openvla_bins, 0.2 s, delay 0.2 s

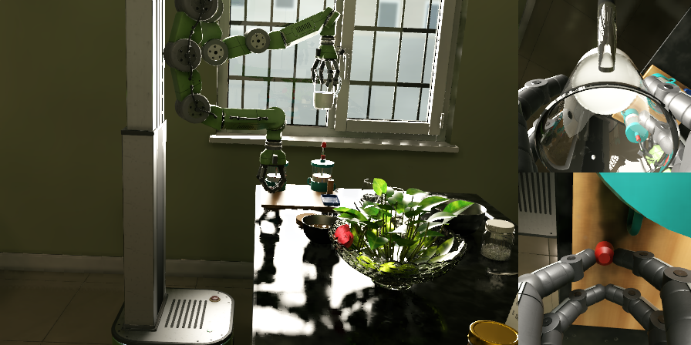R 45 60 2036, -4 97 24, 99 1 14, 12, tips 18 -14 146, 18 14 146, -18 5 143, -18 -6 143. L 268 -371 2308, -4 97 24, 50 23 -84, 65, tips 20 42 146, 18 -39 146, -18 -40 146, -18 43 146. Base. Camera 1354, 4 -97 -24

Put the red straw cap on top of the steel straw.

129 100 122 128 128 128 0 128 128 128 128 128 128 128 128 128 128 128 128 128 128 128 128 128 128 102 128 128 128 128 128 128 128 128 128 128 128 128 128 128 128
